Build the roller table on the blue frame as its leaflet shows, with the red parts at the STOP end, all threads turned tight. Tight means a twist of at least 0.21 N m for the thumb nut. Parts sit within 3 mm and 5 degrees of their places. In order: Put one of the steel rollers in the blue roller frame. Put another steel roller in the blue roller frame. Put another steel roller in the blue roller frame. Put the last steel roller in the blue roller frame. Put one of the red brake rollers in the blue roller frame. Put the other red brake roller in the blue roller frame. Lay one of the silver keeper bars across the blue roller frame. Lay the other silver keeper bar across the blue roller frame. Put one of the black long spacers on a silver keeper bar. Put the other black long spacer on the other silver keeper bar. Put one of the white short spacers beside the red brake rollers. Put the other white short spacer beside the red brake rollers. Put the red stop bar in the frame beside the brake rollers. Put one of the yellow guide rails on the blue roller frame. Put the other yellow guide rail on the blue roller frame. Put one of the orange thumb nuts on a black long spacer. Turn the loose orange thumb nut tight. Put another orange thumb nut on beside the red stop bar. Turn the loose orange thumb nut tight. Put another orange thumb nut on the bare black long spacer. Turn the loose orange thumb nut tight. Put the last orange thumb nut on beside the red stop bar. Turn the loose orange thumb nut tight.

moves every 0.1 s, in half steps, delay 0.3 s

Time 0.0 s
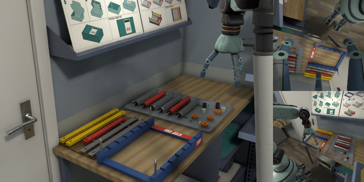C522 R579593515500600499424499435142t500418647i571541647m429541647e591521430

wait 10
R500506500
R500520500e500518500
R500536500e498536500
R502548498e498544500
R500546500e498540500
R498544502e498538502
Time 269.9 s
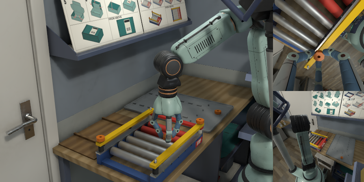C522 R525636483502600500592498460026t500480646i519511646m482511647e599538510

R482504465498464500500
R489504481498478500500
R496502492
R498500498
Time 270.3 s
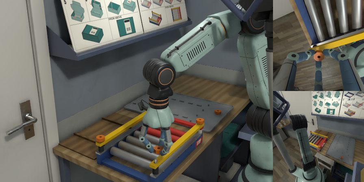C522 R517637466501600500599499516026t500480646i519511646m482511647e587541503

hold
R500500500500500500500
hold
hold
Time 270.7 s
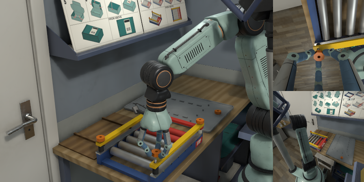C522 R516638464501600500597499523026t500480646i519511646m482511647e586542503

hold
R500504500
R498508500
R498510500
R498512500
R498512500498500498500
R500512500
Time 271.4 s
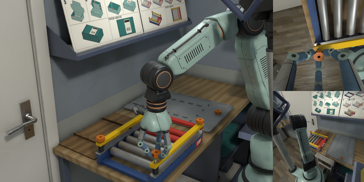C522 R516639464501600500597499523026t500480646i519511646m482511647e585542502

R500512500
R500510500
R500510500
hold
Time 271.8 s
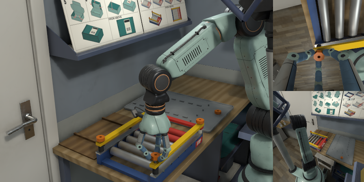C522 R516641464502600499597498523026t500480646i519511646m482511647e584542502

R500500500
hold
hold
hold
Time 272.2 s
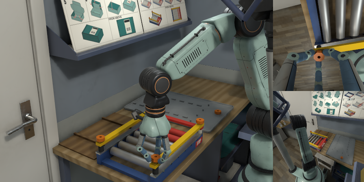C522 R516642464502600499597498523026t500480646i519511646m482511647e584543502

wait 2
R500500500502550500500t500507497i492495497m510494495
R500500500502598500500t500509496i490494496m513493494
R500500500502616500500i489494495
R500500500502618500500i488495495m512492494
R500500500502618498500m511491494
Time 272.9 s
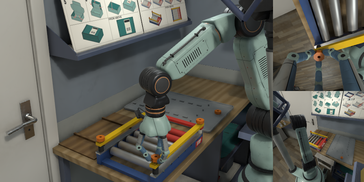C522 R516642464502600499600498498026t500480646i519510646m482511647e584543502

R502500500500618500500
R502500498500616500500
R500498498500618500500
R500500498502618500500
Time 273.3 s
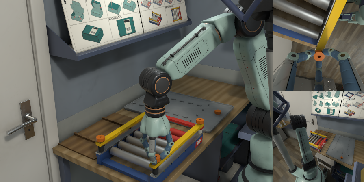C522 R516643464502600499553498415025t500480646i520510646m483511646e584542502

R500500498502618500500t500510496i487497495
R500498498500616500500
R500498498500616500500
R500498498500616500500
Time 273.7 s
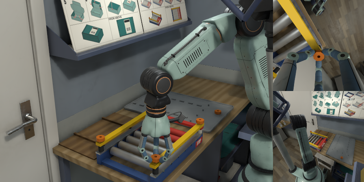C522 R516643464501600500468500405025t500479646i519509646m483510646e584542502

R498498498500616500500
R498500498500618500500
R498500500500618500500
R498498500500616502500
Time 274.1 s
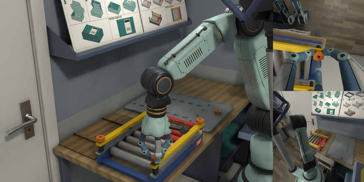C522 R516642464501600500407501464025t500479646i519510646m482510646e585542502

R498498500500616502500
R498500500500616500500
R498500500500616500500
R498498500500616500500
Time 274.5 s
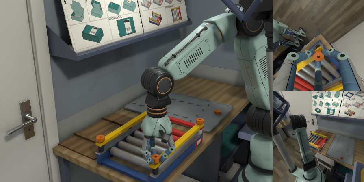C522 R516643464500600500413500550025t500479646i518510646m482510647e585542502

R498498500500618500500
R500500500500618500500
R500500500500616502500
R500498500500616500500
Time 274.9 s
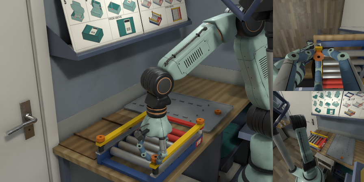C522 R516643464501600500483500599025t500480646i518510646m482510647e584542502

R500498500500610500500t500508497i492497497m509494496
R500500502500572500500t500503499i497499499m503498499
R500500500500530500500t500499500i501500500m499500500
R500500500500506500500t500497500i503502500m497501500
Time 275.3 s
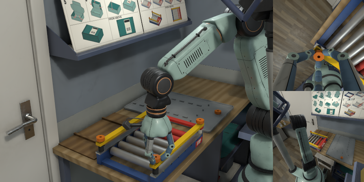C522 R516643464501600500556500583025t500480646i518510646m482510647e585542502

R500500500500490500500t500496500i503502500m497502500
R500500500500448500500
R500500500500404500500i501501500m498501500
R500500500500384500500t500499500
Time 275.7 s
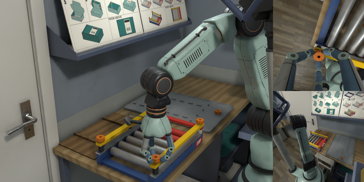C522 R516643464501600500572500569030t500478647i521511646m480512647e584542502

R500500500500382500500t500499500
R500500500500382500500
R500500500500382500500
R500500500500382500500
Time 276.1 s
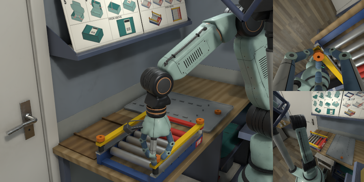C522 R516643464501600500511500599034t500475647i522512646m478513647e584542502

R500500500500382500500
R500500500500382500500
R500500500500382500500
R500500500500382500500
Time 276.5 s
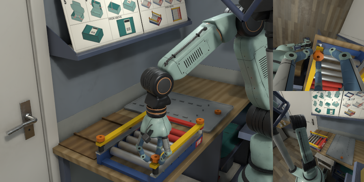C522 R516643464501600500429500571035t500474647i522512646m478513647e584542502

R500500502500382500500
R500500502500382500500
R500500500500382500500
R500500498500380500500
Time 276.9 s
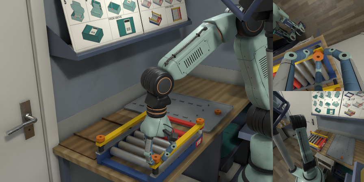C522 R516643464500600500401500489035t500474647i522512646m478513647e585542502

R500500500500382500500
R500500500500382500500
R500500500500380500500
R500500500500380500500
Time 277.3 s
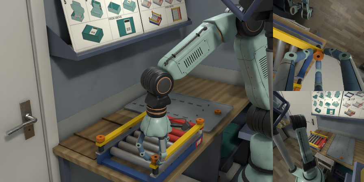C522 R516643464501600499455500411035t500474647i522512646m478513647e585542502

R500500500500382500500
R500500500500382500500
R500500500500382500500
R500500500500380502500
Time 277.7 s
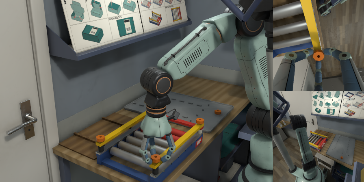C522 R516643464501600499542499409035t500474647i522512646m478513647e584542502

R500500500500380502500t500505500i496498500m505497500
R500500500500382500500
R500500500500390500500t500505500i496498500m505497500
R500500500500432500500t500501499i499499499m502499499
